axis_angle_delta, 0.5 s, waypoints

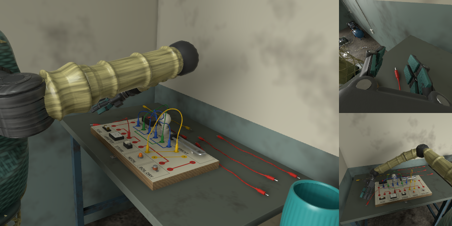R 725 119 92, -41 74 -53, 89 19 -42, 61. Base. Camera -364 -817 566, 85 42 -33, 46 -89 5

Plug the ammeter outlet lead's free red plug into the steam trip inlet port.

position: 0.2 0.6 -1.5; rotation: 0.28 0.02 -0.96 5.7
base: 0.0 0.0 0.0
